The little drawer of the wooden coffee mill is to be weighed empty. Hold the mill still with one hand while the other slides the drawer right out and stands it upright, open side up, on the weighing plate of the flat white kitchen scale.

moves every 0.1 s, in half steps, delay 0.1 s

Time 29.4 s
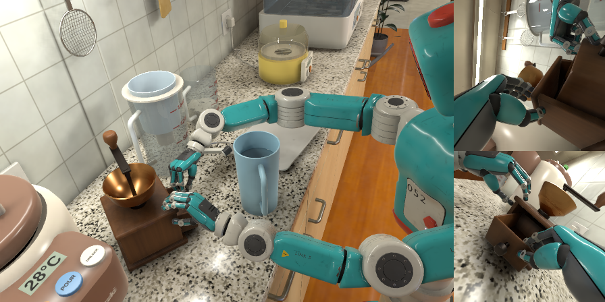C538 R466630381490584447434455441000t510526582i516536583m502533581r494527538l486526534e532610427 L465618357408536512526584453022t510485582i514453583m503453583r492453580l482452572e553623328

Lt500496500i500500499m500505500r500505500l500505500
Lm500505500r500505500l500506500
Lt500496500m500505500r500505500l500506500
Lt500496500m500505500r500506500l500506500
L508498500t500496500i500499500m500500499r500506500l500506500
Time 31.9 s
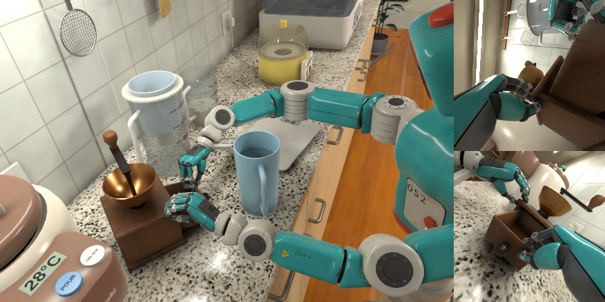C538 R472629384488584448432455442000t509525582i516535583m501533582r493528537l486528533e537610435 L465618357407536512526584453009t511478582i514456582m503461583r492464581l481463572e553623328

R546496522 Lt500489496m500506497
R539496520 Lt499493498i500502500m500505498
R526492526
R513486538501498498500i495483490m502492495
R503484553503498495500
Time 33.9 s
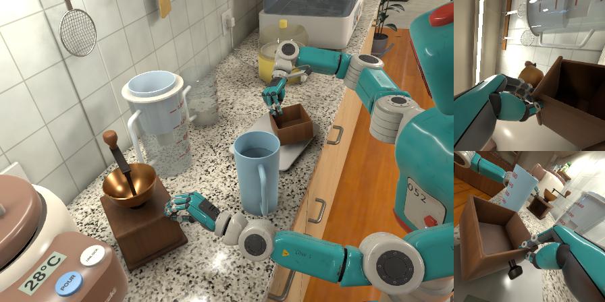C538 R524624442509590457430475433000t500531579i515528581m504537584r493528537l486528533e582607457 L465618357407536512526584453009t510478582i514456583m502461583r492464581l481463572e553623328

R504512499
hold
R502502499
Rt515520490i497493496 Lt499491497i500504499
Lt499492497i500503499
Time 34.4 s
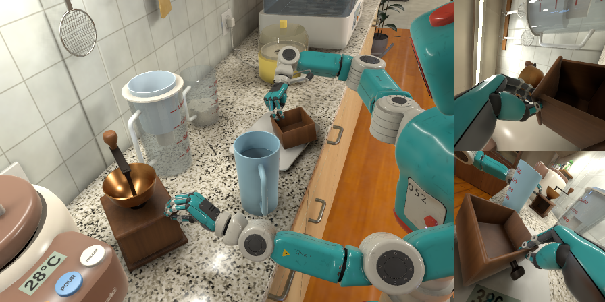C538 R525627443509590457430475433000t499532579i514527580m504537584r493528537l486528533e583608457 L466618357407536512526584453009t510478582i514456583m502461583r492464581l481463572e553623328

R503498497502500506500 Lt499491497i500504499
R505494496502500514500 Lt499489496m501506497
R498494494501500518500 Li500505499
R488494493501500518500 Lt499493497i500502499m501504498
R475496493499500513500 Lt499492497i500503499m501505498
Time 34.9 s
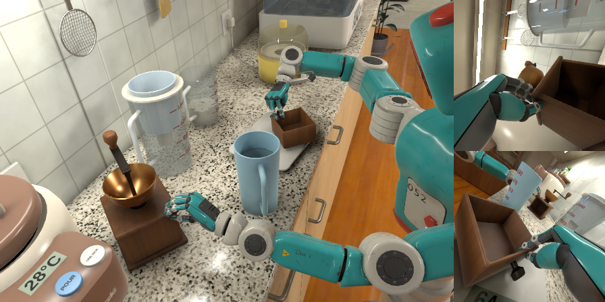C538 R525627442502590457433470432000t499532579i514527580m504537584r493528537l486528533e585609457 L465618357407536512526584453009t510478582i514457582m502461583r492464581l481463572e553623328

R467498493500500506500t516519490i497492495m499486491 Lt499490497i500504499
R465500493501500504500 Lt499491497i500503499
R465502493
R476502495t513520490i498496498m498487492
R486504496
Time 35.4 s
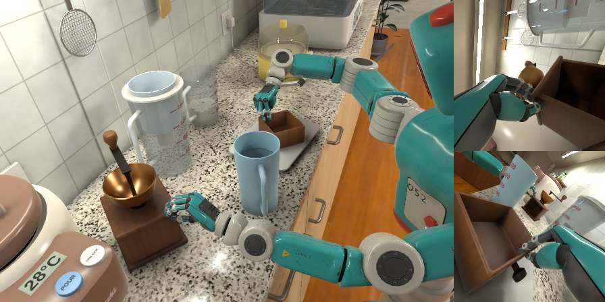C538 R516627441496591458435466432000t499532579i513525579m505536583r493528537l486528533e578609457 L465618357407536512526584453009t510478582i514457582m503461583r492464581l481463572e553623328

R495504497 Lt499490496i499504499
R499504498t512516495i499498499m498488494
hold
hold
R504500499t514513495i499499499m500488493r500500501l500499501 Lt500495499i500502500m500503499
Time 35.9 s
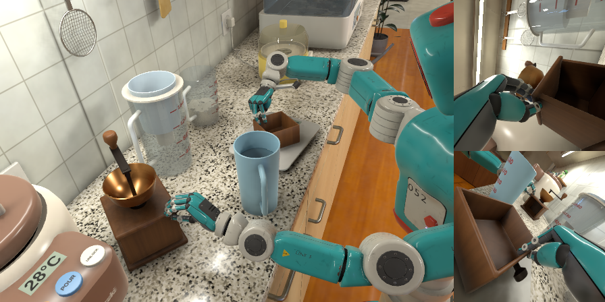C538 R513628440496591458435465432000t497534579i514525580m503538584r493528537l486528533e576609457 L466618356407536512526584453009t510478582i513457582m503461583r492464581l481463572e553623328

R504502501t513503500i501505502m502494496r500498502l500499502 Lt500499500i501500500m500501500
R506500500t511489503i502515503m501504498r500499503l500499503 L506498498t500502500i500498500m500498500r500498500l500498500
R506498500t508482503i503519503m498509499r500499504l500499503 L509500495t500504500i500496500m500495500r500495500l500496500
R506498500t509481503i501514501m498508499 L512498490t500509500i500491500m500491499r500487500l499491501
R506498498t509485501i500508500m498506499 L513498488i500492500m500490499l500488501
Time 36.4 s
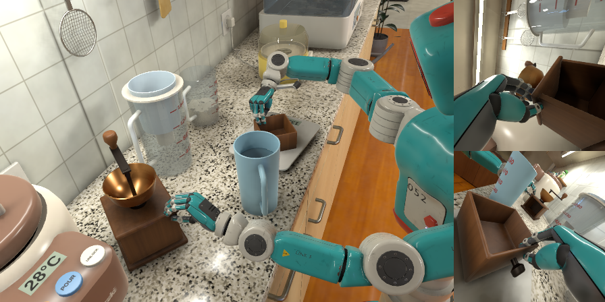C538 R514628441496591458435465432004t504526581i516538583m505542583r493527540l485527536e576609457 L466618356408536512526584453013t510480582i513455582m503459583r492462581l481461572e553623327

R506498498r500500501l500500501 L510498491i500496501m500493500
Rt506489501m499506501r500500501 Li500502500m500497500l501494499
Rr500500501
Rt503492501r500500501l501500501 Li501502500
Rr500500501
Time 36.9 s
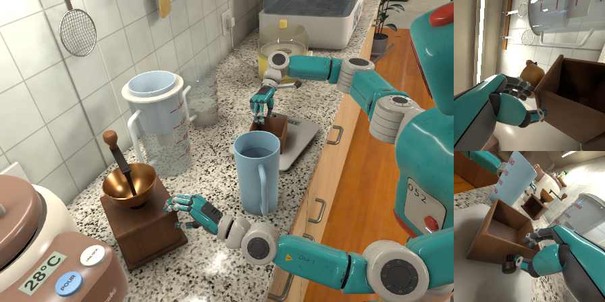C538 R514628441496591458435465432019t511517581i516546583m504546582r493527542l485526538e576609457 L467618355408536512526584453028t510488582i513450582m503450583r492450581l482449572e554625325

Rt500500501i499498499m500501500
Rt500508499i499495499m500497500r500500499 L508498498
Rt501514496i499492498m500494498r500500498l500500498 L510496497
Rt500511497i500494499 L510496497
Rt499493501i501505501m500502501r500500501l500500501
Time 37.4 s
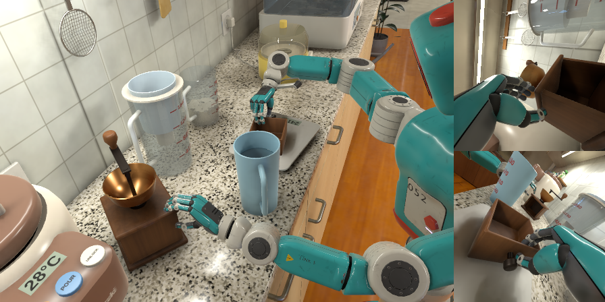C538 R514628441496591458435466432009t511523581i515541582m504544582r493527542l486526538e577609457 L467618355408536512527584453028t510488582i514450583m503450583r492450581l482448572e554625325

Rt499488503l500500501
Rt499487503m500504502
Rt500494501m500501500r500500501l500500501
Rt500495500m500501500
Rt500496500
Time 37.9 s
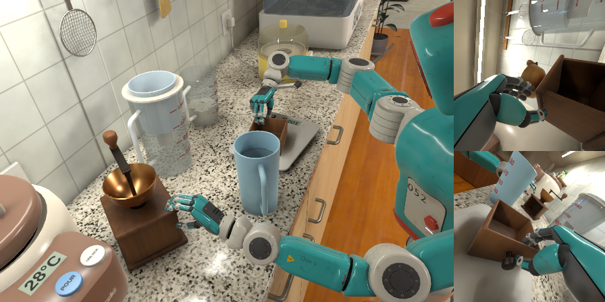C538 R514628441496591458435465432019t510517582i516546583m504546583r493527543l486526538e577609457 L467618355408536512526584453028t510488582i514450583m503450583r492450581l482448572e554625324

R504500501t500496501 L507496496
R508498506t501496501m500501501 L514494492
R512496511 L525492485
R514496513 L533486478
R513496509t501500500 L539480476
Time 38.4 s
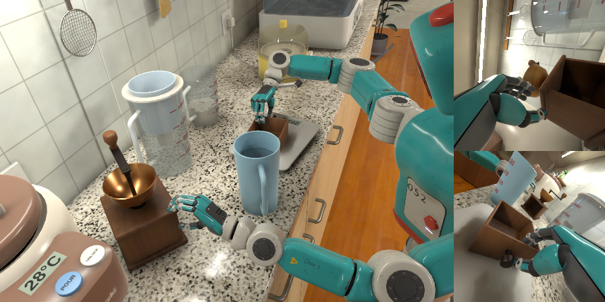C538 R515628442496591458435465432022t510514582i516546583m504547583r493527544l486526539e577609457 L469617353408536512526584453028t510488582i514450583m503450583r492450581l482448572e556627321

R508494506t500502500m500499500 L547476476
R505490503 L553470474
R504478501m500499499 L553468474e522510460
R504464499 L549470476
R508448500 L544474479
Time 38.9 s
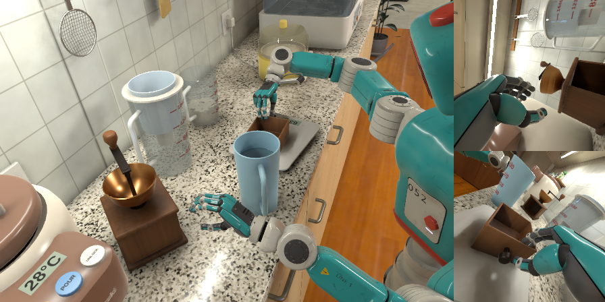C538 R517625444496591458435465432021t510515582i516546583m504546583r493527544l486526539e578609457 L481611347408536512527584453028t510488582i514450583m503450583r492450581l482448572e562632308

R516436504 L539478483
R527432513 L530484487
R532436516 L520488490
R529450515
R521466508
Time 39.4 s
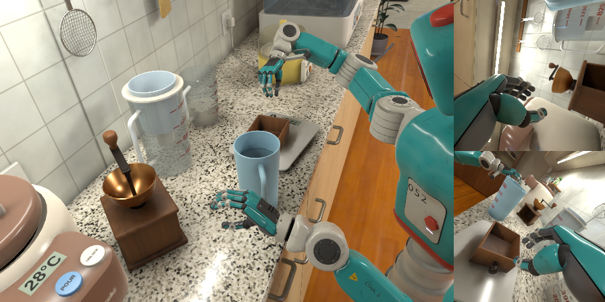C538 R521610447496591458435466432020t510515582i516546583m504546582r493527544l486526539e576606457 L490606343408536513526584453028t510488582i514450583m503450583r492450581l482448572e566632302

R511484503
L504498499
hold
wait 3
R499498498 L502500499
hold
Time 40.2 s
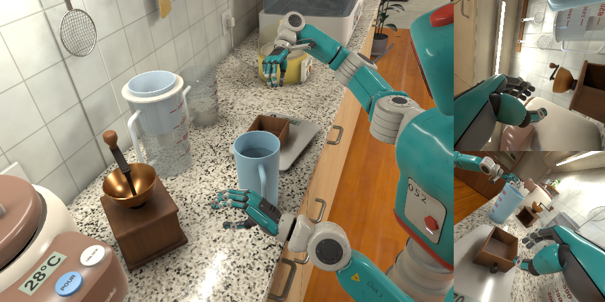C538 R524605448496591458435466432020t510515582i516546583m504546582r493527544l486526539e576605456 L490605342408536512526584453028t510488582i514450583m503450583r492450581l482448572e566632302

hold
L502498499
hold
hold
hold
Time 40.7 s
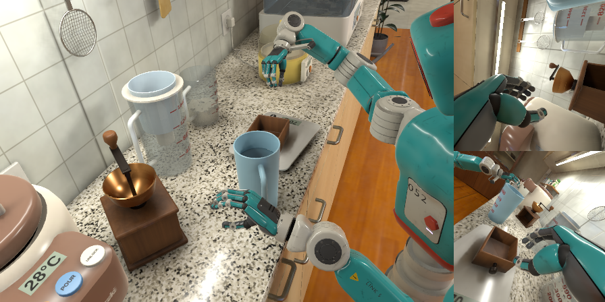C538 R523605448496591458435466432020t510515582i516546583m504546582r493527544l486526539e576605456 L490605342408536512526584453028t510488582i514450583m503450583r492450581l482448572e566632302

hold
hold
hold
hold
hold
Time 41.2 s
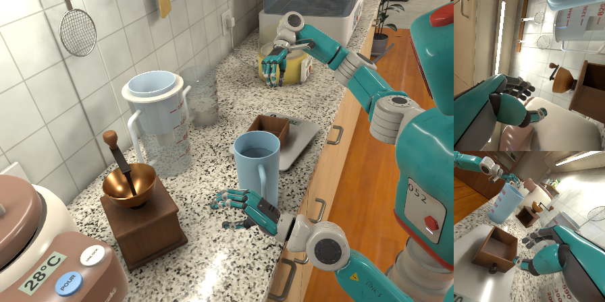C538 R523605448496591458435466432020t510515582i516546583m504546582r493527544l486526539e576605456 L490605342408536512526584453028t510488582i514450583m503450583r492450581l482448572e566632302

done
